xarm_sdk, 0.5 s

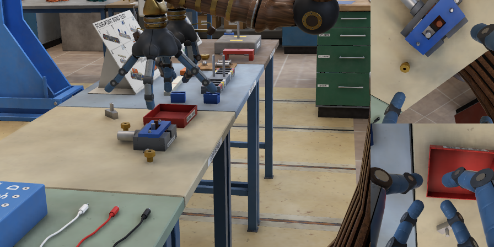R 565 -284 928, 0 0 -100, 69 73 0, 48, tips 0 -33 179, 34 0 179, 0 34 179, -34 0 178. L 539 52 952, -1 0 -100, -2 -100 0, 152, tips 0 85 179, 144 0 159, 0 -86 179, -146 0 158. Base. Camera 107 1605 1352, 22 -93 -29, -98 -22 -4
right.set_servo_cartesian([565.3, -284.2, 928.3, 179.9, -0.3, 136.5])
right.set_gripper_position(207)
right.move_thumb(0.0, -33.5, 179.0)
right.move_index(33.9, -0.2, 179.2)
right.move_middle(-0.2, 33.8, 179.0)
right.move_ring(-33.5, -0.2, 178.5)
left.set_servo_cartesian([539.0, 51.5, 951.7, 179.8, 0.6, -0.9])
left.set_gripper_position(659)
left.move_thumb(0.0, 85.3, 179.0)
left.move_index(144.0, 0.0, 159.4)
left.move_middle(0.0, -85.9, 179.3)
left.move_ring(-145.6, 0.0, 157.8)
base.move(0.0, 0.0, 0.0)

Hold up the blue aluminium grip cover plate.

right.set_servo_cartesian([565.5, -295.2, 928.1, 179.9, -0.4, 134.5])
right.set_gripper_position(208)
right.move_index(34.1, -0.2, 179.2)
right.move_middle(-0.2, 34.2, 179.1)
right.move_ring(-33.6, -0.2, 178.5)
left.set_servo_cartesian([565.2, 15.1, 900.9, 180.0, -0.1, -1.0])
left.set_gripper_position(661)
left.move_thumb(0.0, 85.0, 178.8)
left.move_index(146.5, 0.0, 157.0)
left.move_middle(0.0, -86.2, 179.3)
left.move_ring(-146.2, 0.0, 158.0)
base.move(0.1, 0.0, 0.0)
